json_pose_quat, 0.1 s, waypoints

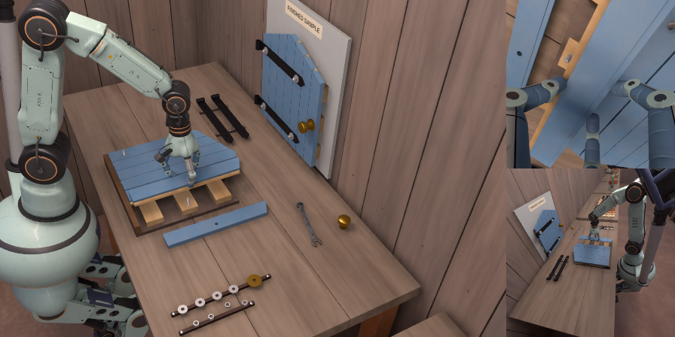R 304 -138 101, 0 -7 -100, 0 100 -7, 55, tips 0 -40 147, 27 19 146, -27 19 146. Base. Camera -29 -1202 1070, 35 68 -65, 89 -45 2
{"arm": {"position": [0.304, -0.138, 0.101], "rotation": [0.001, -0.001, -0.999, 0.037], "gripper": 0.055, "thumb": [0.000, -0.040, 0.147], "index": [0.027, 0.019, 0.146], "middle": [-0.027, 0.019, 0.146]}, "base": [0.000, 0.000, 0.000]}

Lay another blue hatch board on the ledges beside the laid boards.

{"arm": {"position": [0.303, -0.139, 0.087], "rotation": [0.000, 0.003, -0.999, 0.036], "gripper": 0.041, "thumb": [0.000, -0.030, 0.144], "index": [0.023, 0.013, 0.144], "middle": [-0.023, 0.014, 0.144]}}
